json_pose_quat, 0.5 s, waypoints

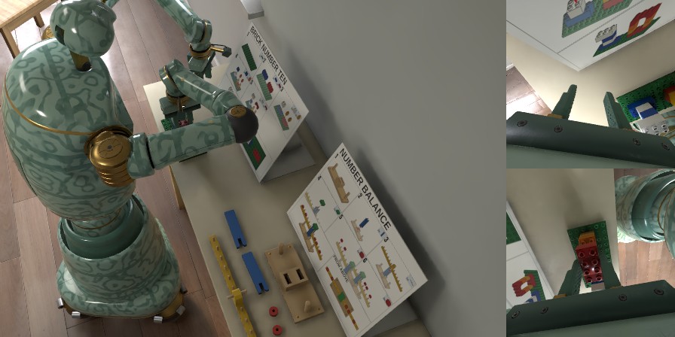R 343 -7 108, 0 1 -100, -100 5 0, 31. L 482 159 91, 1 0 -100, -72 -70 -1, 48. Base. Camera 66 -1109 1374, 25 54 -80, 90 -44 -2
{"right": {"position": [0.343, -0.007, 0.108], "rotation": [0.003, -0.691, 0.723, 0.002], "gripper": 0.031}, "left": {"position": [0.482, 0.159, 0.091], "rotation": [0.003, -0.921, 0.389, -0.005], "gripper": 0.048}, "base": [0.000, 0.000, 0.000]}

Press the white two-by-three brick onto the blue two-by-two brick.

{"right": {"position": [0.343, -0.010, 0.092], "rotation": [0.002, -0.688, 0.726, 0.002], "gripper": 0.000}}
